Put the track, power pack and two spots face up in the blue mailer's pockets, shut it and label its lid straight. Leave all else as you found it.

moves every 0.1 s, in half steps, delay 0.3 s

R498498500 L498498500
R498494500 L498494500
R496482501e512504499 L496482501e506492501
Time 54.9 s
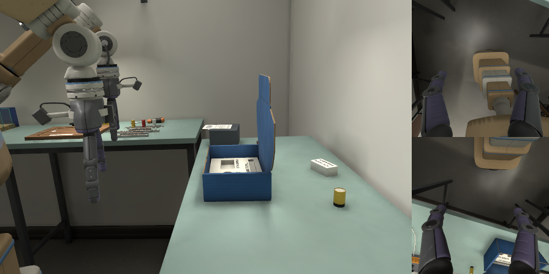C513 R448544377500600500477500597126t500426646i500574647e429459327 L434537453500600500523500403126t500575646i500426647e391455487

R496466501e520500498 L496466499e507480503
R498454498e520490498 L498454498e506468501
R498446498e515480501 L498446500e503462497
R498442498e511474502 L498442500e503460497
R498446500e509472504 L496448501e503460497
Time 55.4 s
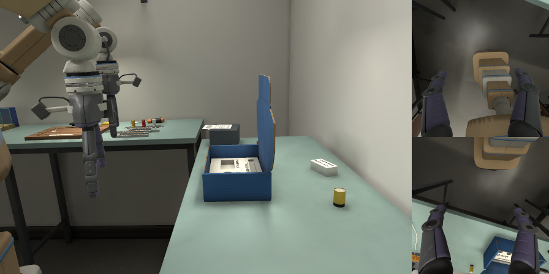C513 R448539377500600500476500597126t500426646i500574647e432458326 L434533453500600500523500403126t500575646i500426647e391451487

R496450501e505468505 L496450499e503462497
R496458501e503466505 L496456501e505466497
R498460500e501464504 L498458500e506466499
R498456500e501460504 L498456500e506464499
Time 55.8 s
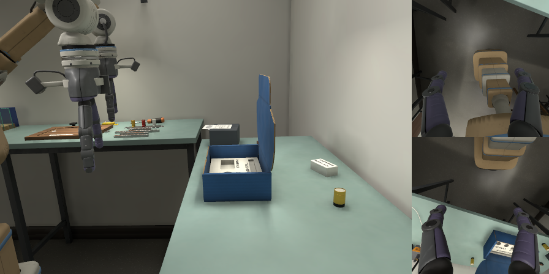C513 R448527377500600500477500597126t500426646i500574647e433451326 L434521453500600500523500403126t500575646i500426647e391443487

R498450500e499456504 L498452500e505462497
R496452501e499456504 L496454501e505462497
R496454501e501458504 L496456499e506464499
R496464499e503464503 L496464499e509470502
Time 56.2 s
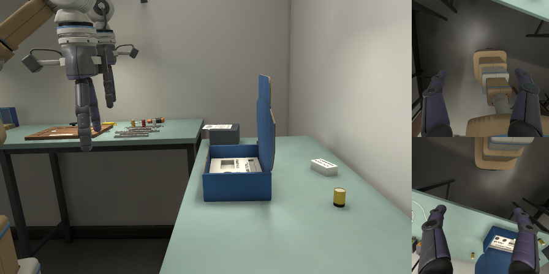C513 R448519377500600500477500597126t500426646i500574647e433443327 L434512453500600500523500403126t500575646i500426647e392435487

R498476498e504472501 L498474500e511480502
Le511496502
hold
hold
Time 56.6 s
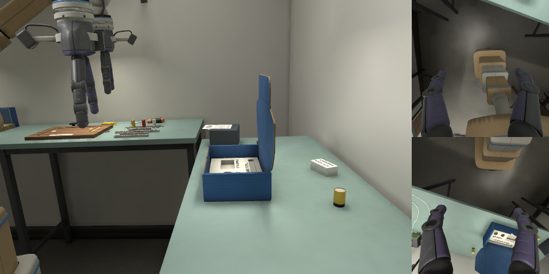C513 R448512377500600500476500597126t500426646i500574647e434435327 L434505453500600500524500403126t500575646i500426647e393428488

R496494501
hold
Rt500508500i500492500 L496498501500498500500t500492500i500508500
R498492500t500512500i500488500 L494502510500492500500t500488500i500512500
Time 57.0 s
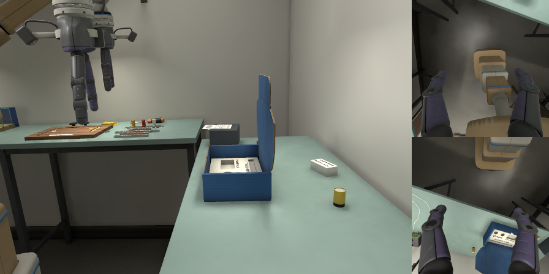C513 R448511377500600500477500597126t500426646i500574647e434435326 L434505453500600500524500403126t500575646i500426647e393429488

R498490500t500511500i500489500e495490503 L491506523500484500500t500489500i500511500e491498516
Rt500509499i500490499 L486512538500472500500t500491500i500511500e483492526
Rt500507500i500489500 L482518551500462500500t500493500i500511500e477492536
Ri500489500 L479524562500452498500i500511500e475496544
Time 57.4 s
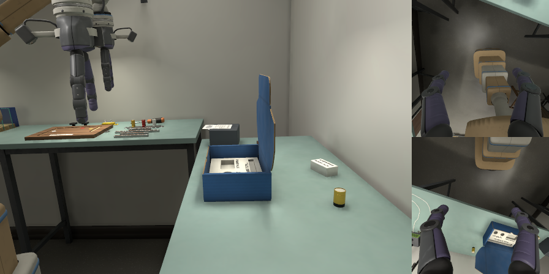C513 R448511377500600500477500597113t500435646i500564647e433434327 L434505454500600500527500404114t500565646i500435647e393429490

R498496498t500506500i500488500 L478528568500448498500t500495500i500511500e476506552
Rt500506500i500489500 L478530570500446500500t500494500i500511500
Rt500507500i500489500 L476534571500446500500t500493500i500511500
Rt500508500i500488500 L476534571500446500500t500492500i500511500
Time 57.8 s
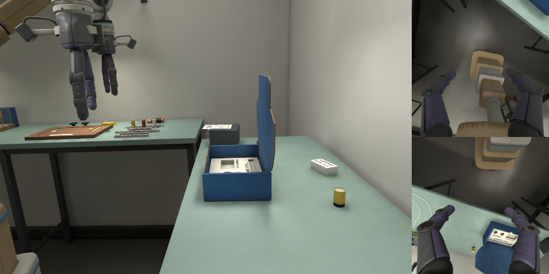C513 R448510377500600500477500597090t500444646i500551647e433433327 L430511467501600500557500418091t500556646i500449647e387428500

Rt500508500i500488500 L476536571500448500500t500492500i500512500
Rt500508500i500488500 L477540573500446500500t500492500i500512500
Rt500508500i500495500 L477544573502446500500t500492500i500512500
Rt500508500i500495500 L475546575502446502500t500492500i500512500
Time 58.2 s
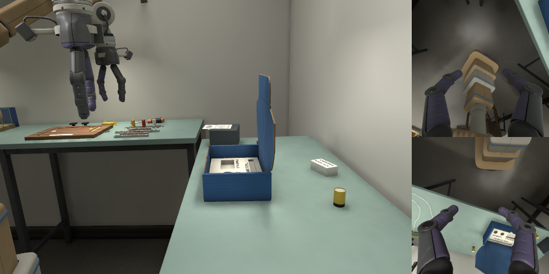C513 R448510377500600500477500597071t500452646i500539647e433433326 L427517480500600499581499442072t500549646i500460647e382434512

Rt500511500i500496500 L476550577500446500500t500489500i500506500
R498498498i500498500 L476554579500446500500t500488500i500505500
Rt500510498i500483496 L475558581502448500500t500488500e469540537
Rt500505500i500499500 L476556577502452500500t500495499i500509498e472540533
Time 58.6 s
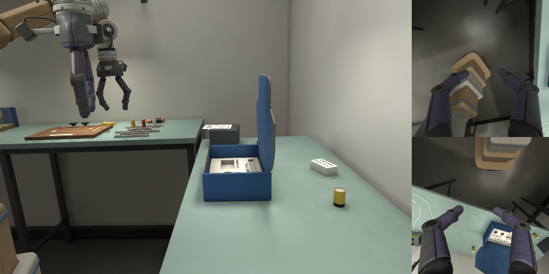C513 R448510377500600500477500597053t500462646i500531647e433433326 L422527495500600500597500476049t500539646i500474647e376442522

Rt500511497i500484495 L477548566502458500500i500501500e475540528
Rt500500501i500507502 L483534547502470500500t500494498i500508497
Ri500506501 L490522529502482500500t500499500i500497500
L494508511t500498500i500503499
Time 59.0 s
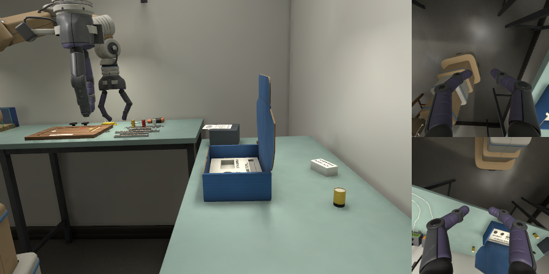C513 R448510377500600500477500597034t500472645i500522646e433433326 L418539512500600500599500512031t500527646i500479646e370450530

Lt500499501i500495501
hold
hold
Li500498501
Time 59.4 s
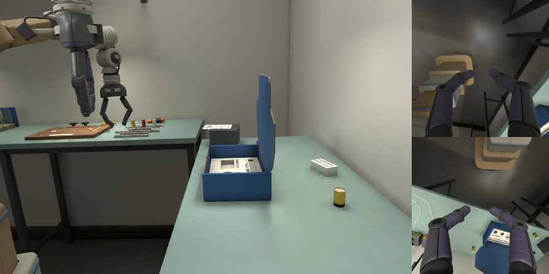C513 R448510377500600500477500597038t500472646i500527646e433433326 L416544518500600500597500524028t500525645i500481645e368453531

hold
R497496497 L499494496
R495496495 L497492495
hold
L497496497
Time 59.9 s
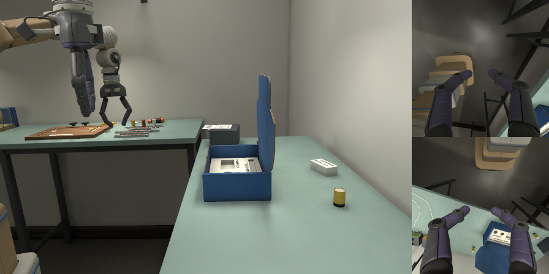C513 R448510377500600500477500597039t500472646i500528646e433433327 L416544518500600500597500523030t500523646i500477647e368453531

hold
hold
B501500499
B504502496
B509504492
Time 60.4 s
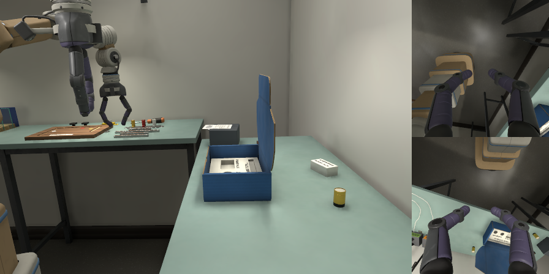C513 R448510377500600500477500597039t500472646i500528646e433433326 L416543517500600500597500523030t500523646i500477647e368453531

B514505486
B520507481
B524509477
B530511472
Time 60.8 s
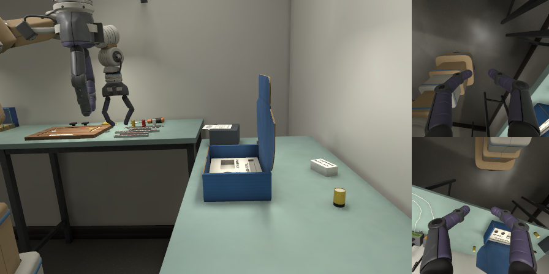C513 R451510377500600500479500598039t500472646i500528646e434433327 L423543518500600500598500521030t500523646i500477647e374453533

B533511469
B537513465
B540514462
B543515459
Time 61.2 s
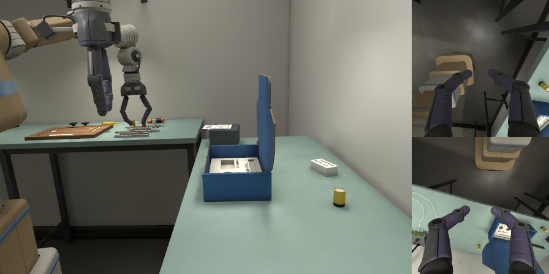C513 R458510376500600500486500599039t500472646i500528646e439433327 L440543518500600500599500514030t500523646i500477647e394453537

B545515457
B546516456
B548516455
B548516455
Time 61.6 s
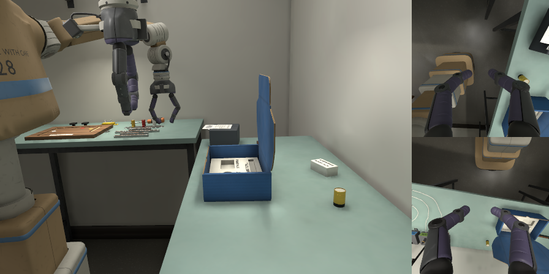C513 R471510373500600500498500600039t500472646i500528646e445433326 L469543517500600500600500502030t500523646i500477647e426453540

B549516455
B547516456
B546516456
B543515459
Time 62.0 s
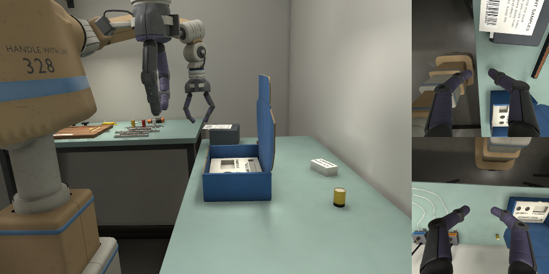C513 R484510368500600500511500599039t500472646i500528646e453433325 L501543511500600500599500489030t500523646i500477647e461453540

B542514461
B539513464
B534512467
B529511471
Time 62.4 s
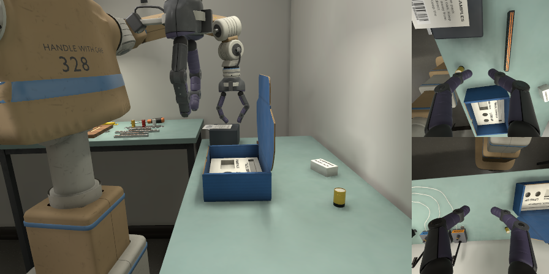C513 R496510362500600500522500597039t500472646i500528646e460433323 L530543501500600500597500478030t500523646i500477647e493453535

B525509476
B521507481
B516506485
B511504489
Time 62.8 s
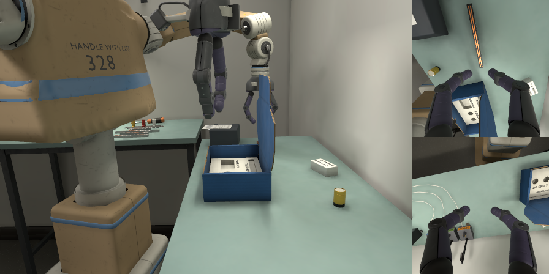C513 R505510356500600500531500595039t500472646i500528646e464433321 L551543492500600500595500469030t500523646i500477647e516453530

B505502495
hold
hold
hold
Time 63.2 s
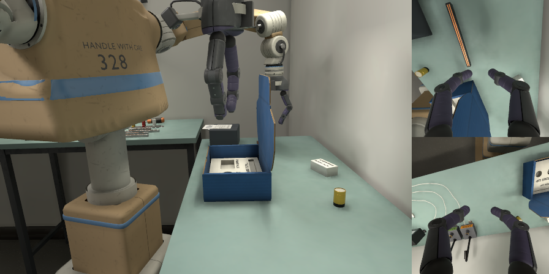C513 R507510354500600500534500594039t500472646i500528646e466433320 L557543489500600500594500466030t500523646i500477647e524453527

hold
L493500514500494500500
L483504534500488500500
L470518562500482500500
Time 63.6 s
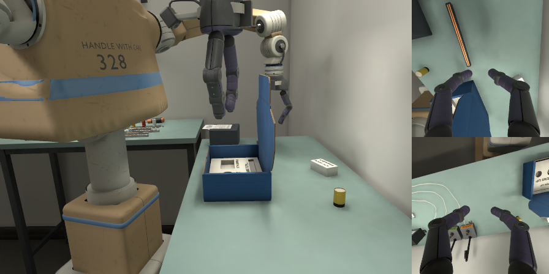C513 R507510354500600500533500594039t500472646i500528646e466433320 L557543489500600500594500466030t500523646i500477647e524453527

L464534577500478500500
L467546573500480500500
L475548553500484500500
L486536528
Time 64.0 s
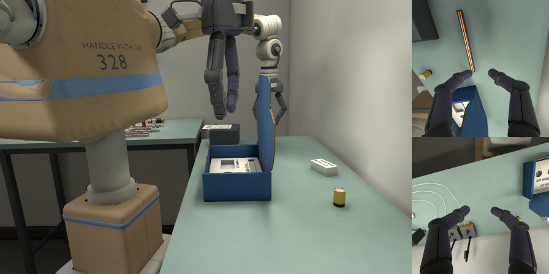C513 R507510354500600500534500594039t500472646i500528646e466433320 L552547500500600500597500478030t500523646i500477647e518457537

L492522512
hold
hold
L498496498
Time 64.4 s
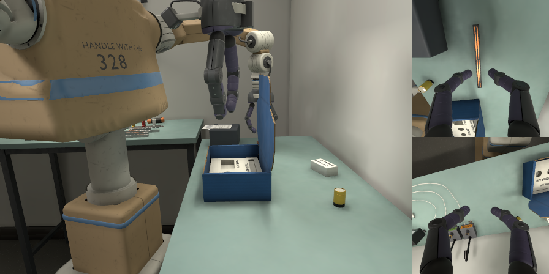C513 R507510354500600500534500594039t500472646i500528646e466433320 L549556508500600500599500485030t500523646i500477647e515462542

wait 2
L496508499
L491520498
L489536498e509530492
L487546497500498500500t500495500i500505500e509538492
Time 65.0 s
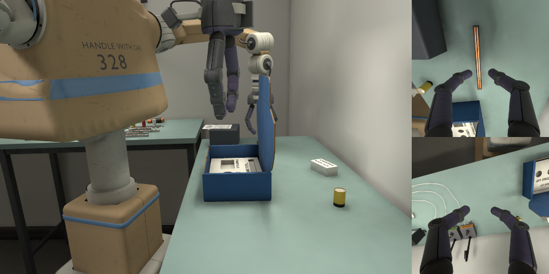C513 R507510354500600500533500594039t500472646i500528646e466433320 L549556508500600500599500484030t500523646i500477647e515462542

L489548498e509534492
L494540499500500500500t500495500i500505500e509528492
L496528499t500495500i500506500
L496518499t500495500i500505500
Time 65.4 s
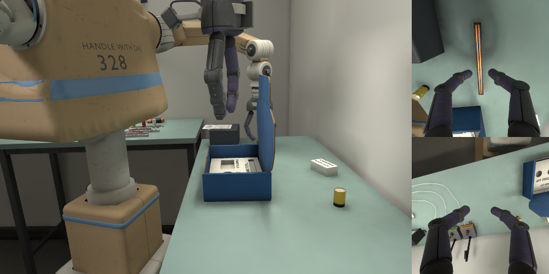C513 R507510354500600500534500594039t500472646i500528646e466433320 L547565508500600500599501485026t500521646i500478647e516468541

Lt500495500i500506500
Lt500495500i500506500
Lt500499500i500503500
Lt500494497i500509496
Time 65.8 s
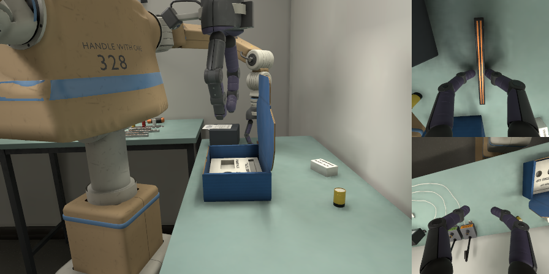C513 R507510354500600500534500594039t500472646i500528646e466433320 L547571508499600500599501485013t500514646i500485647e517471541

Lt500488494i500518491
Lt500483492i500524487
Li500523488
L498488498
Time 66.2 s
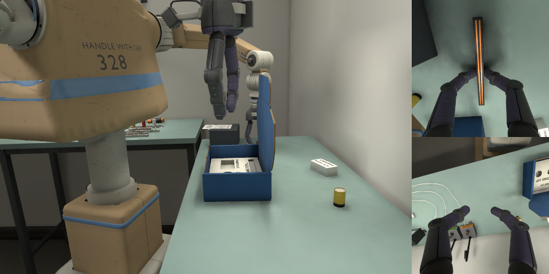C513 R507510354500600500534500594039t500472646i500528646e466433320 L547571508499600500599501485009t500513646i500487647e517471541

L497478497
L490460494
L479442486500502502500
L459428472503504505500
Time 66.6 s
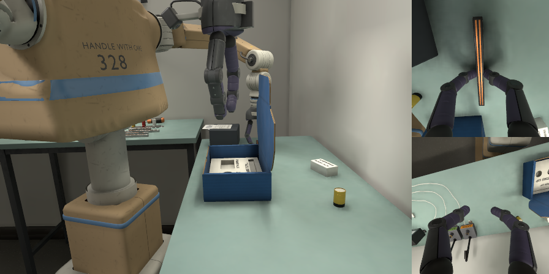C513 R507510354500600500534500594039t500472646i500528646e466433320 L547569508499600500599501485008t500512646i500488646e516470541

L444420459503504505500
L431416445504506507500e512450481
L424418434504506507500e523434462
L424424422506506507500e534424441
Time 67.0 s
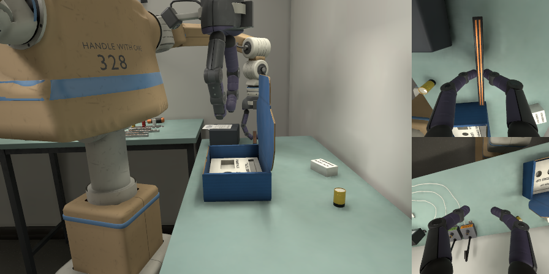C513 R507510354500600500534500594039t500472646i500528646e466433320 L538554501497600501598503483008t500512646i500488646e515466542

L428434411505506505500e540426428
L434448402e543436405
L444462391502504500500
L456482381500502492500
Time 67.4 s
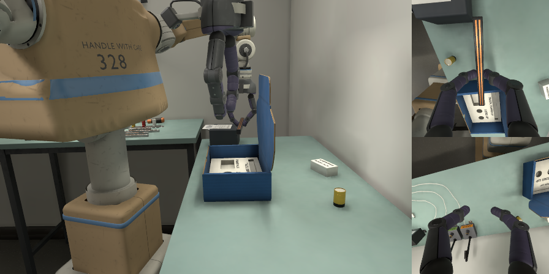C513 R507510354500600500534500594039t500472646i500528646e466433320 L526541487495600504598506479008t500512646i500488646e520452532

L469502374499498484500
L486524378495494477500
L502542385494492471500e519516342
L517556400490490461500e505530345
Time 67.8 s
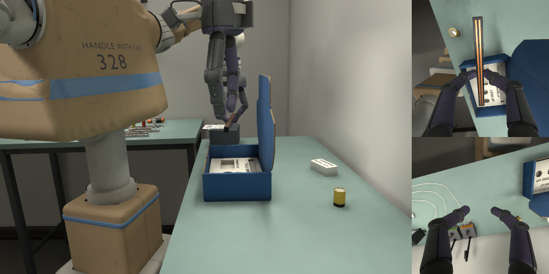C513 R507510354500600500534500594039t500472646i500528646e467433320 L518537465501600506598500478008t500512646i500488646e530443506

L528560420487488458500e485528354
L531560444485488458500e479538376
L529554465486488462500e481548404
L523544483488492474500e489552441
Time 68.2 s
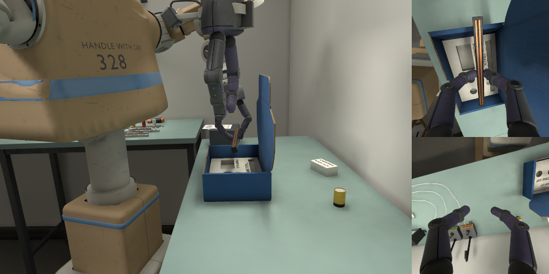C513 R507510354500600500534500594039t500472646i500528646e466433320 L522548444525597502596475485008t500512646i500488646e531447474

L517536492493496485500e496542470
L512526499496498493500
L506516501
L502504502
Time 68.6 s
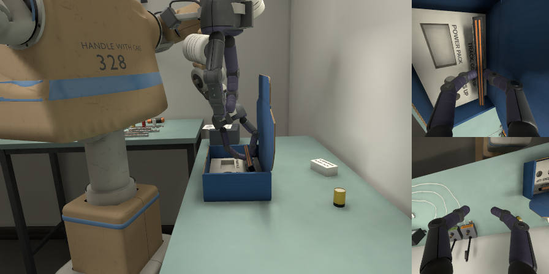C513 R507510354500600500534500594039t500472646i500528646e466433320 L528558439544590497590456493008t500512646i500488646e528456459

L498500502
hold
hold
hold
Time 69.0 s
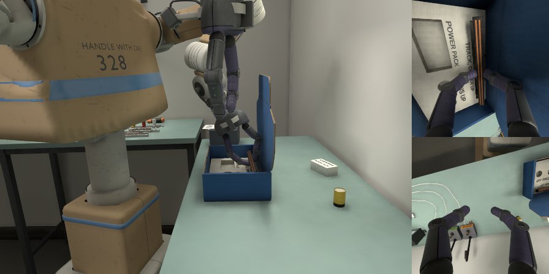C513 R507510354500600500534500594039t500472646i500528646e466433320 L529560439544590497589456494008t500512646i500488646e528459459

hold
hold
L498498502
L499498504
hold
L497498503
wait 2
L496500501
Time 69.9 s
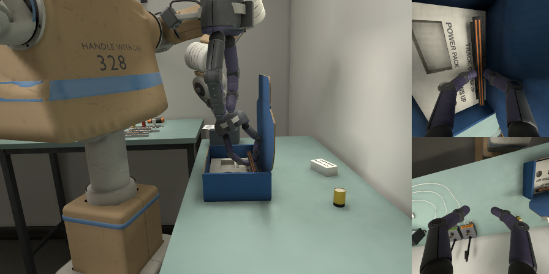C513 R507510354500600500534500594039t500472646i500528646e466433320 L529560439544590497589456494008t500512646i500488646e528459459

L496502499
L496506499
L496508499
L496508501
L496508501
L496506501
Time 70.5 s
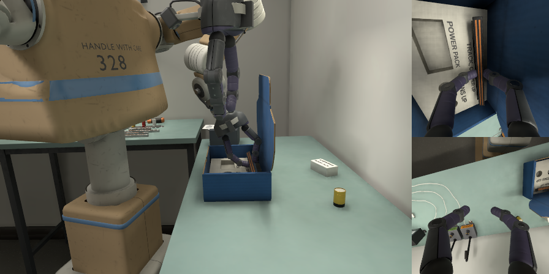C513 R507510354500600500534500594039t500472646i500528646e466433320 L528562439544590497589456494008t500512646i500488646e528460458

L497502503502502500500
L498496502500500500500
hold
hold
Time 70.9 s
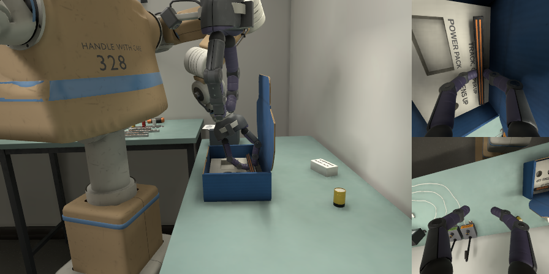C513 R507510354500600500534500594039t500472646i500528646e466433320 L528563439544590497589455494008t500513646i500488646e528462458

hold
hold
hold
L496498501t500491496i500513495
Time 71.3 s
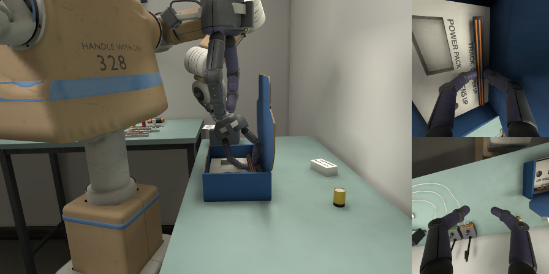C513 R507510354500600500534500594039t500472646i500528646e466433320 L528563439544590497589456494008t500512646i500488646e528462458

Lt500499500i500501500
Lt500502500i500498500
Lt500504500i500496500
Li500496500
hold
Li500496501
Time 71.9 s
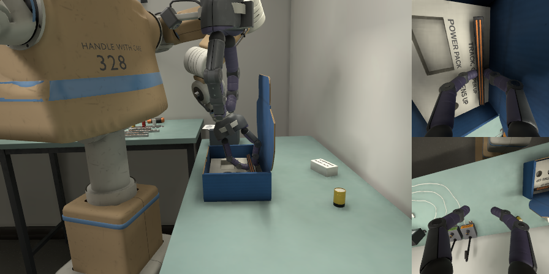C513 R507510354500600500534500594039t500472646i500528646e466433320 L528563439544590497589456494012t500516646i500487646e528462458

Li500496501
L498498502i500495501
hold
Li500494501
hold
L497494503
L490488502i500494502
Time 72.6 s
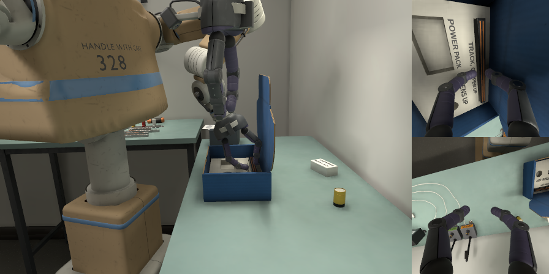C513 R507510354500600500534500594039t500472646i500528646e466433320 L528563439544590497589456494016t500517646i500484645e528461458

L486476501e489474488
L480458500t500501500i500500501e480448482
L476436501t500512500i500491500e475428487
L473416500498498502500t500518500i500486499e475418505
L477400497e475400526
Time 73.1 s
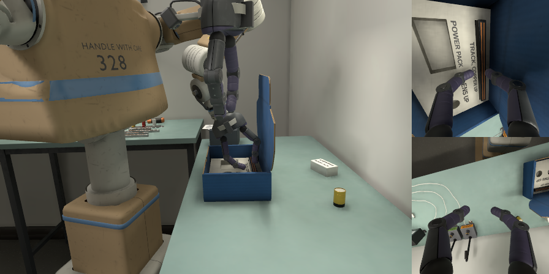C513 R507510354500600500534500594039t500472646i500528646e466433320 L526560439544590497589455494021t500517646i500479647e526456455

L481386496497496505500i500491500e461376547
L487378497497496505500e458376570
L491372496497496505500e461392592
L496372499497496505500e464412606
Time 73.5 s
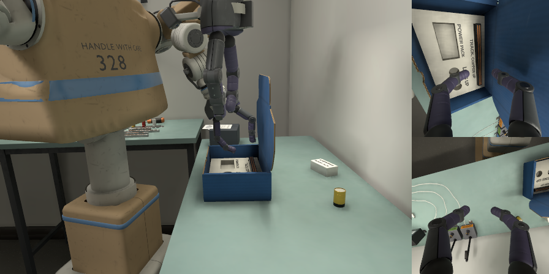C513 R507510354500600500534500594039t500472646i500528646e466433320 L521539438543590496590457496051t500534646i500467646e519435459

L502374502495496505500e464432610
L511372506495498507500e467448612
L521378510497500507500e471466604
L536384517497500507500e476482595
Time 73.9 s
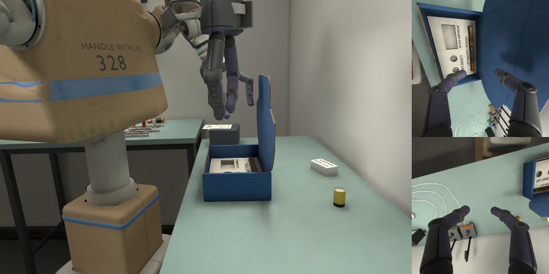C513 R507510354500600500533500594039t500472646i500528646e466433320 L521514438541591495591459499054t500535646i500465647e510416479

L554402523496500509500e487498583
L572428529496500511500e504510567
L590464536496500511500e521522549
L596500537496500511500e534534536
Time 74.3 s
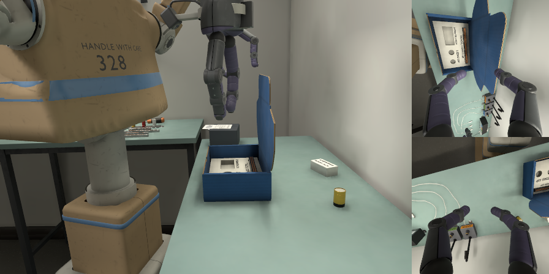C513 R507510354500600500534500594039t500472646i500528646e466433320 L526493440537593493593463500054t500535646i500465647e505411499

L598536536494498510500e544544525
L593562531494496510500
L586582527494494510500
L576592520494494510500
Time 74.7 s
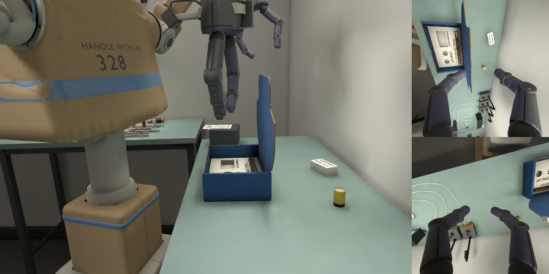C513 R507510354500600500534500594039t500472646i500528646e466433320 L546489448527596489596473501054t500535646i500465647e510417507

L569602516494492510500
L562606511492488510500
L555610507492488510500
L550612504492488510500
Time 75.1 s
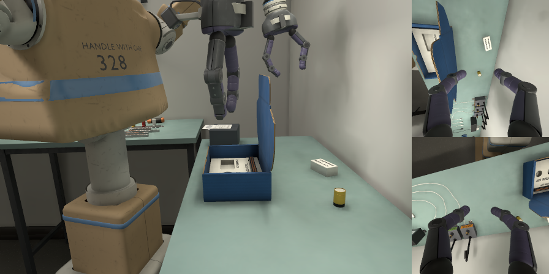C513 R507510354500600500534500594039t500472646i500528646e466433320 L561505452520597486598481505054t500535646i500465647e521429508

L547616502490486510500
L541614499490484510500
L536612496490484508500
L529602494491486508500
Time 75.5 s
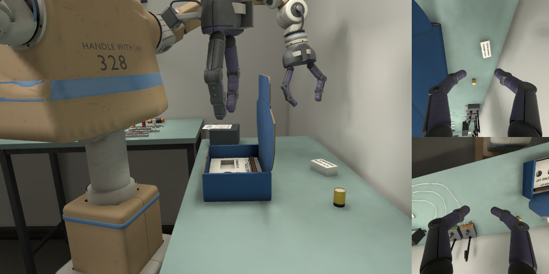C513 R507510354500600500534500594039t500472646i500528646e466433320 L574531453511598481598492516054t500535646i500465647e530445506

L521582493495490505500
L511558494497494503500
L505534493
L499514494498498498500
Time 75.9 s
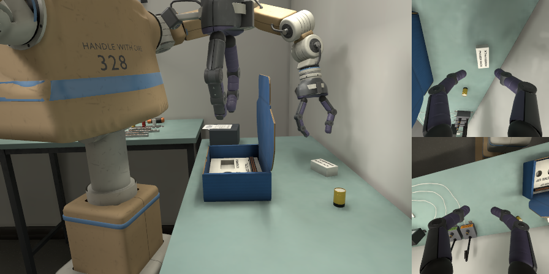C513 R507510354500600500534500594039t500472646i500528646e466433320 L581549453507597477597499524054t500535646i500465647e535460500

hold
hold
hold
hold
